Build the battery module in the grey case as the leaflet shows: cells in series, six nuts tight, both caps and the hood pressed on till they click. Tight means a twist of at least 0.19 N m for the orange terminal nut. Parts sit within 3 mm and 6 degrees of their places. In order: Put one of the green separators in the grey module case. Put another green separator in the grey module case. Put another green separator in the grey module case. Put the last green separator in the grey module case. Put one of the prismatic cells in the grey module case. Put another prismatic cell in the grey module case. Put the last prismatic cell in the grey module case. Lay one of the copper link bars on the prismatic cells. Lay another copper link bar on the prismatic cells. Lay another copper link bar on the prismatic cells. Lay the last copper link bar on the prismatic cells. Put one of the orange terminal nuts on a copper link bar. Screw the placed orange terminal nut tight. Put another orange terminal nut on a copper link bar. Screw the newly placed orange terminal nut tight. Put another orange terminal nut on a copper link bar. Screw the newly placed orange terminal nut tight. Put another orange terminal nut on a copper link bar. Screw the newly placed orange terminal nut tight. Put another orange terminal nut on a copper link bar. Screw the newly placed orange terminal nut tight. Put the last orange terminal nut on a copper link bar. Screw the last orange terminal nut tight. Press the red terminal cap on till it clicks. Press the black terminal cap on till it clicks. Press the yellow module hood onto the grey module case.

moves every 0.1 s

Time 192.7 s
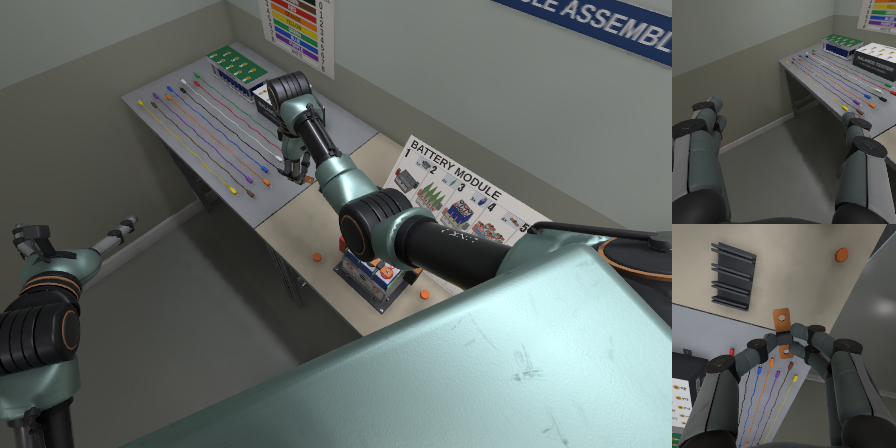C559 R478650376500600500457500410012t500485645i512515647m488513647e516599307 L388612313460537584591525532126t500575645i512426647m488426647e425624193

B483518473
B473529457
B466538444
B462544436
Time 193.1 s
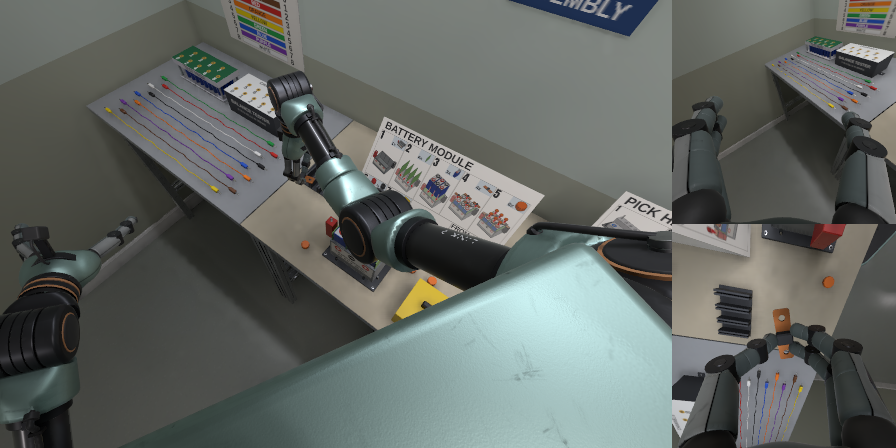C559 R478649376500600500457500410012t500485645i512515647m488513647e515600308 L389611312460537584591525532126t500575645i512426647m488426647e426624192

B459547432
B459548431
B463544436
B469537446
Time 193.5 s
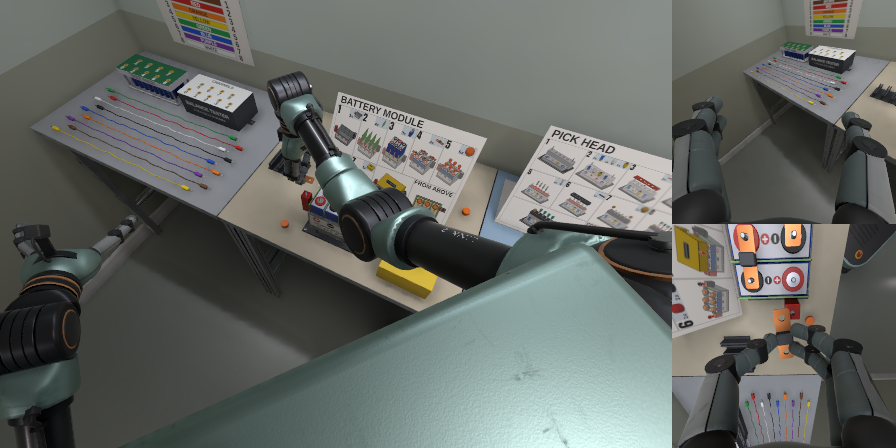C559 R478649377500600501457501410012t500485645i512515647m488513647e516599311 L388612314460537584591525532126t500575645i512426647m488426647e426624196

B477527460
B485517474
hold
hold
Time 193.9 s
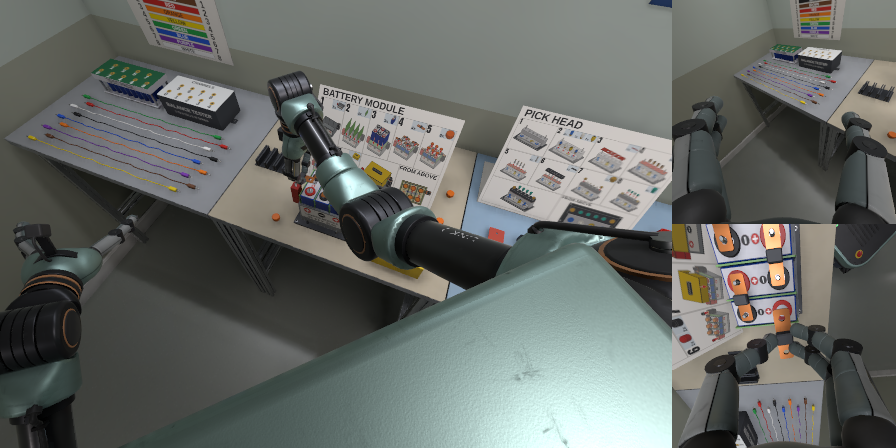C559 R478649377500600501457501410012t500485645i512515647m488513647e517599309 L389612314460537584591525532126t500575645i512426647m488426647e426625196

hold
hold
hold
hold
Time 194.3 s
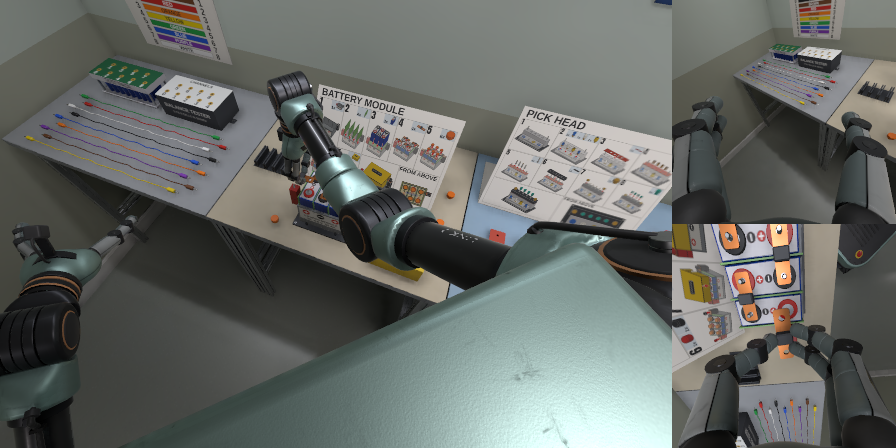C559 R478650376500600500457500410012t500485645i512515647m488513647e516599306 L389612313460537584591525532126t500575645i512426647m488426647e425624192

hold
hold
hold
R501508501498500501500
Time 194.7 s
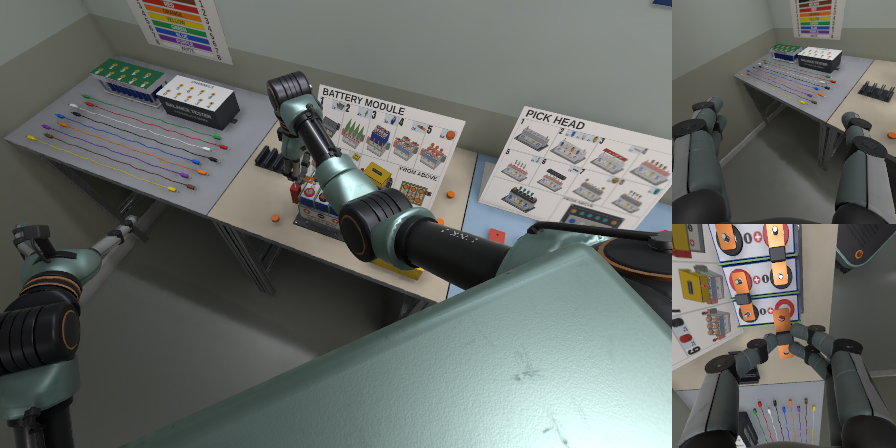C559 R478650376500600500457500410012t500485645i512515647m488513647e516599307 L388612313460537584591525532126t500575645i512426647m488426647e425624193

R500516500496500501500
R499518499496500501500
R499515499497500501500t500507498i500491496m500496498
R500508499498500501500 L501499498
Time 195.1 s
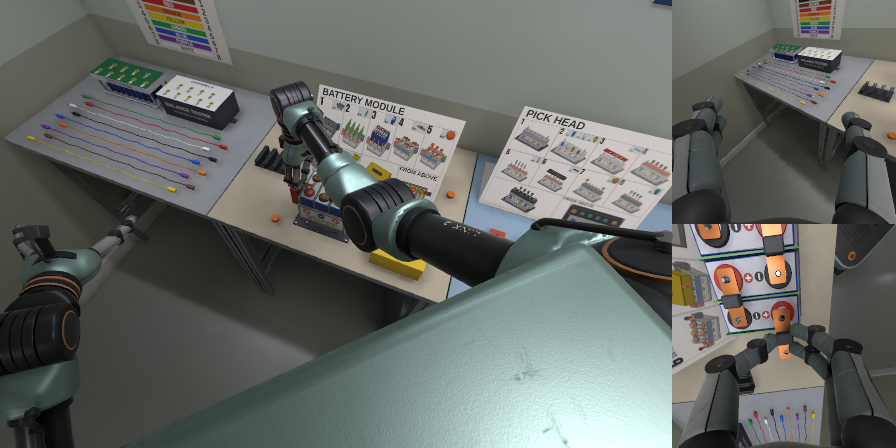C559 R477657376499600495457495410012t500484645i512514646m488512646e517597310 L389612313460537584591525532126t500575645i512426647m488426647e425624193

hold
R501499499
Ri500493497m500497499
hold
hold
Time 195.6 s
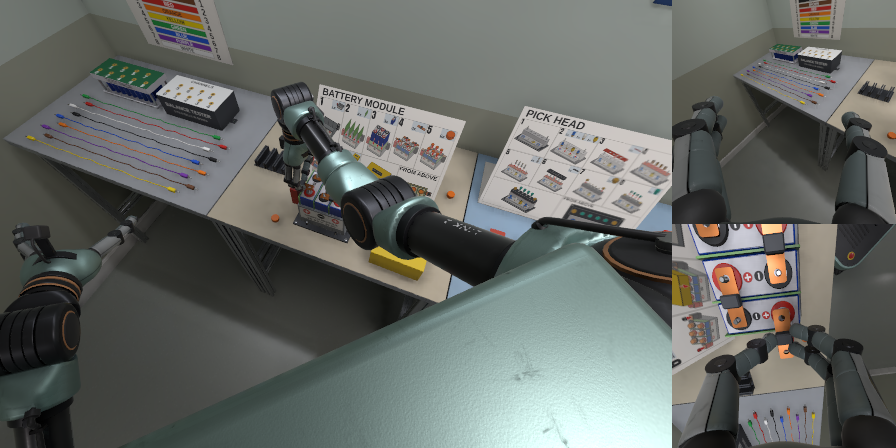C559 R477657377498600494457494410012t500484646i512514646m488512646e517596310 L389612313460537584591525532126t500575645i512426647m488426647e425624193

hold
hold
hold
R501499498
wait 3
R500499499501502500500
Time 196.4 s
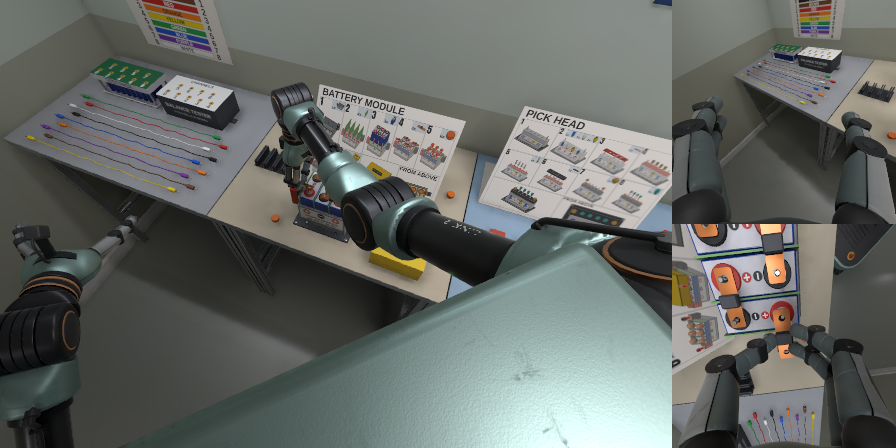C559 R477657376498600494457494410012t500484646i512514646m488512646e517596310 L389612313460537584591525532126t500575645i512426647m488426647e425624193

R500500498502503501500
R500501498502503501500
R501501498
R501502499
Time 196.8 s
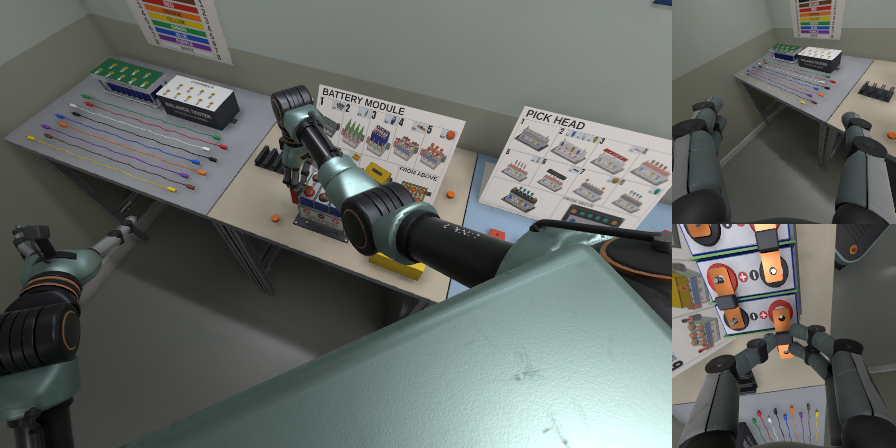C559 R476658376497600496454496411012t500484646i512514646m488512646e517598309 L389612313460537584591525532126t500575645i512426647m488426647e425624193

R501504499
R501505500
R501505499
R501504499
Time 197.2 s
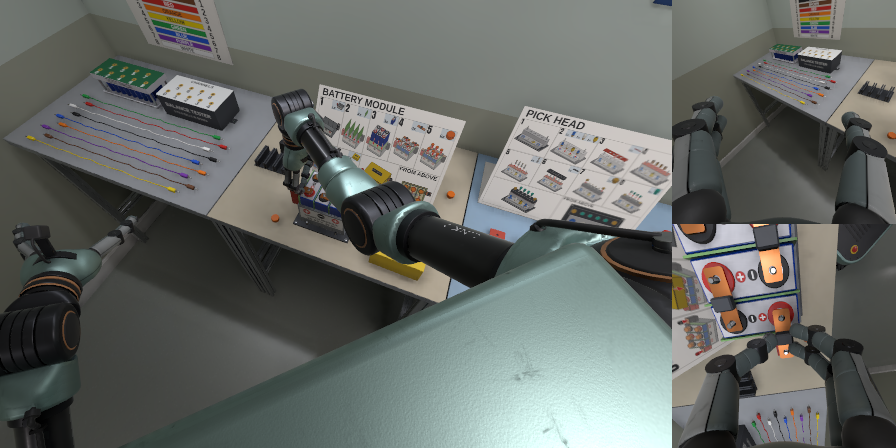C559 R476660376498600496454496411012t500484646i512514646m488512646e517598309 L389612313460537584591525532126t500575645i512426647m488426647e425624193

R501504499
hold
R501500499
hold
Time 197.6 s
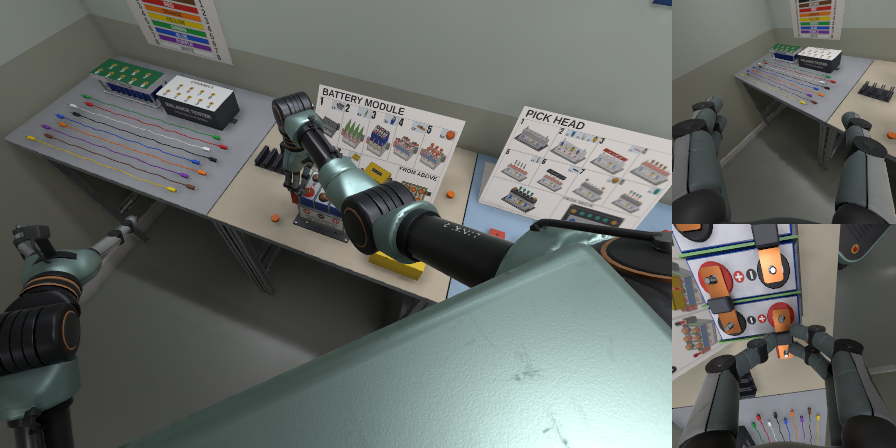C559 R476662376497600496454496411012t500485646i512515646m488512646e517598309 L389612313460537584591525532126t500575645i512426647m488426647e425624193

hold
Rt500504499i500496499m500499500
R501499499t500499500i500499500m500499500
Rt500498500i500501500m500502500
R501498499t500497500i500503500m500503500
R501493499t500497500i500504500m500505500
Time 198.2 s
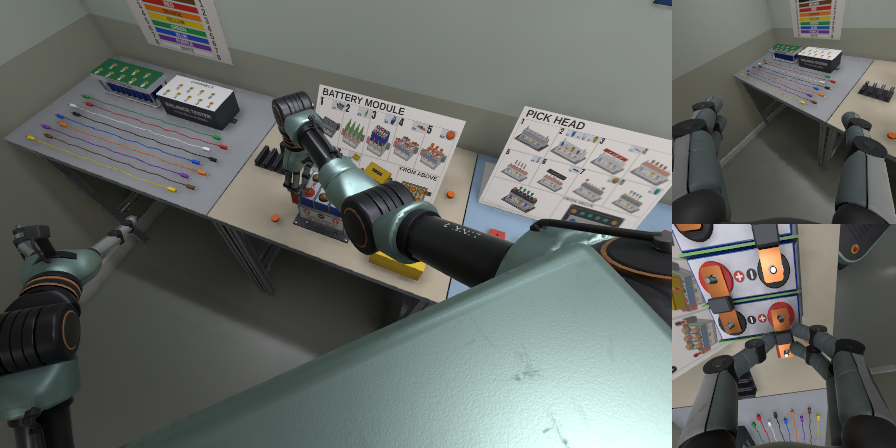C559 R476661376498600496454496411017t500482646i512517646m488514646e517598309 L389612313460537584591525532126t500575645i512426647m488426647e425624193

R501485499t500501500i500500499m500501500
R501477498t500494500i500506500m500508500
R504473498i500505500
R517475498500501500500
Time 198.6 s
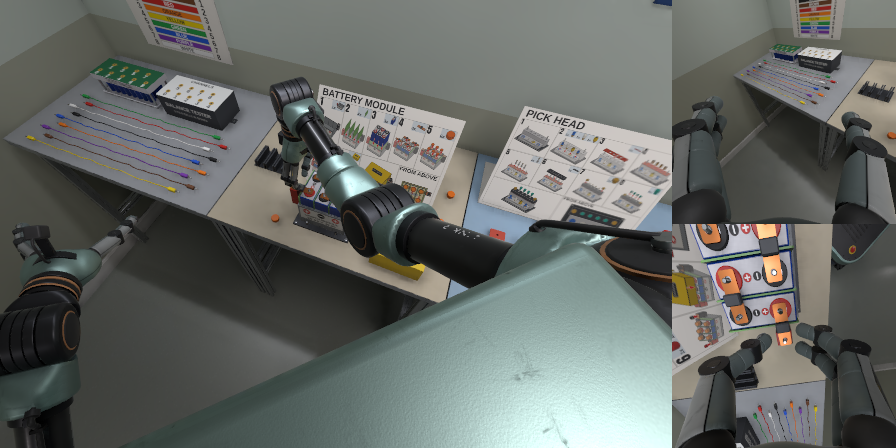C559 R477652376497600497454496411028t500477646i512522646m488521646e517598308 L389612313460537584591525532126t500575645i512426647m488426647e425624193

R533481498500502499500
R547489497501504499500
R554495496501504499500m500501500
R558500496501504500500
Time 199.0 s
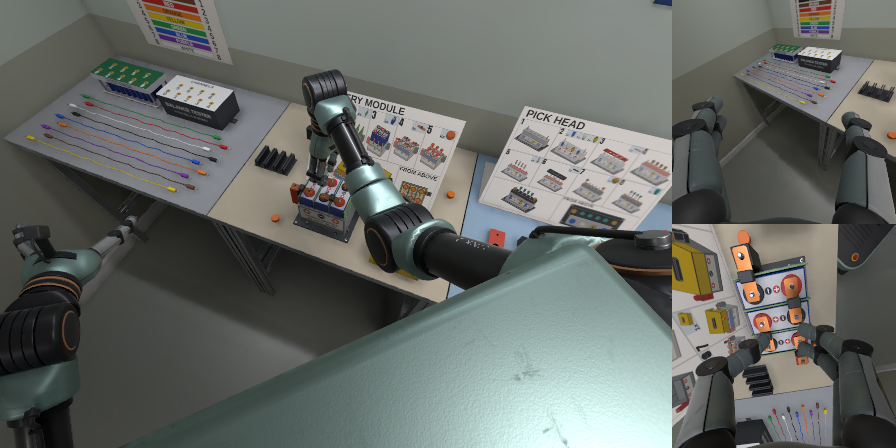C559 R496648375498600498450498414031t500475646i512523646m488523647e527607305 L389612313460537584591525532126t500575645i512426647m488426647e425624193

R557500497501504500500
R558501496503505500500
R557502496504505500500
R555508496501504499500
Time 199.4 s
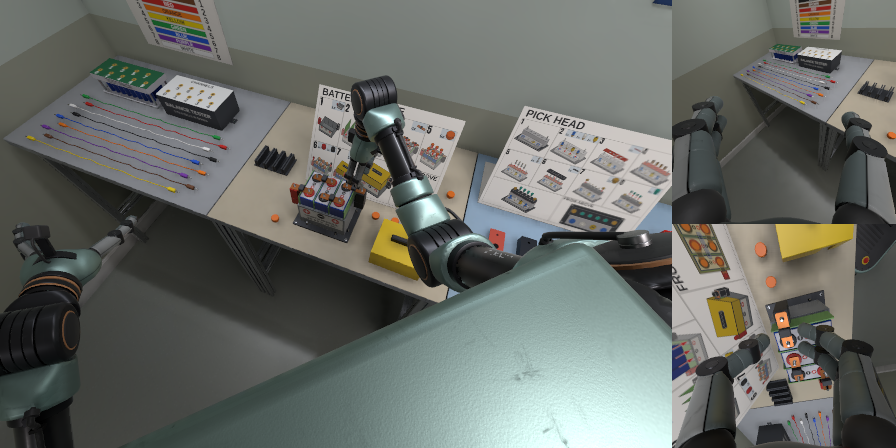C559 R520649374498600503444501417031t500475646i512523646m488523647e546614301 L389612313460537584591525532126t500575645i512426647m488426647e425624193

R549517497498504499500
R533534498497503499500
R516547498498503499500
R504550498
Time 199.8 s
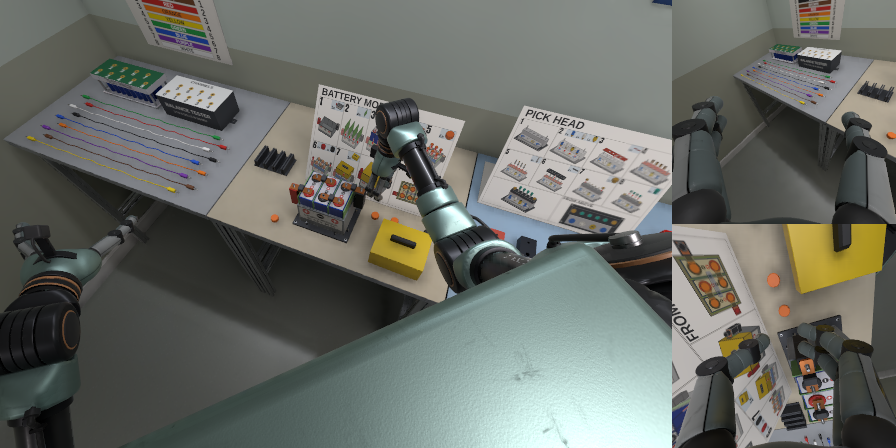C559 R531665373499600499440499420031t500475646i512523646m488523647e557616299 L388612313460537584591525532126t500575645i512426647m488426647e424624193

R500544498
R499532499501501500500
R500522499
R501511499
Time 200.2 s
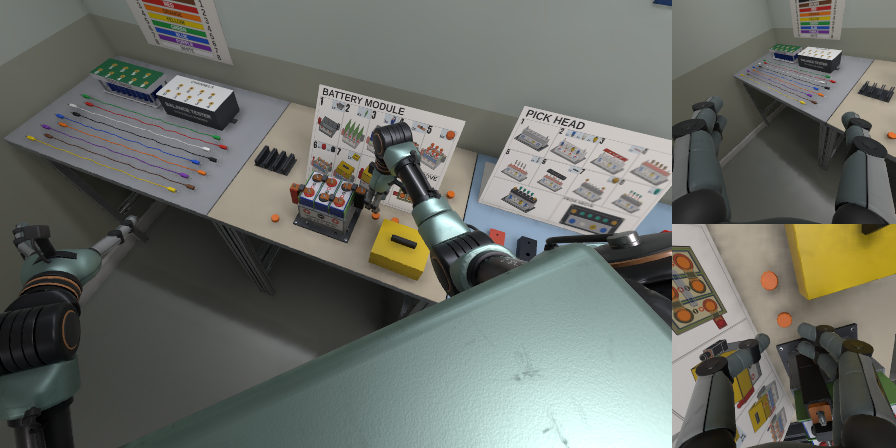C559 R531678373499600499439499421031t500475646i512523646m488523647e556617297 L389612313460537584591525532126t500575645i512426647m488426647e425624193

hold
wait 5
R500499499
hold
hold
